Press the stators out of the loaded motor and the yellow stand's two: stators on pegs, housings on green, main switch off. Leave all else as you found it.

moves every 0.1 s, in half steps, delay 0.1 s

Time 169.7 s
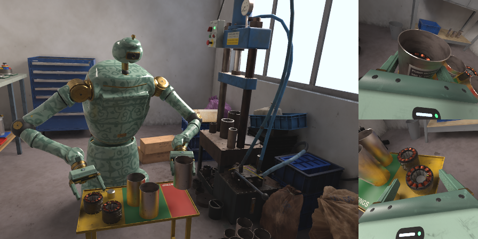C516 R412651486558549435425500433102e314599535 L510629495507529405400500493083e530603614

R558428434499506492500 L482424595496508501500
R560428432499506492500 L481424597496508501500
R560430434497508492500 L481424597496508499500
R562430435497508492500 L482426593496508499500
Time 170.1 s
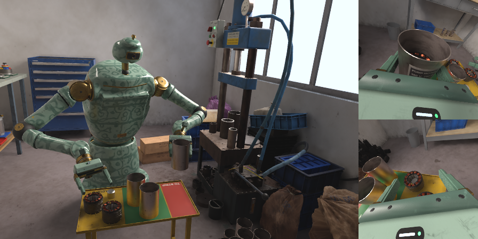C516 R424637472558546432423504437102e321600526 L506616516502529404400500498083e539595630

R567428445497508492500 L486436577
R571428460495508493500 L487450556496504501500
R576436494495510495500 L492466531
R576446528493512495500 L495480511496502499500
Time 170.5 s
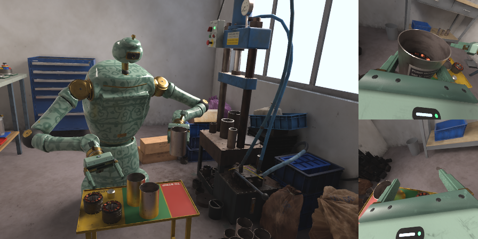C516 R439623462556541428419506441102e336605518 L504607530498529404400499502083e543587644

R567462564492512497500
R552480588492510499500
R540494602494508499500
R532502607494506499500
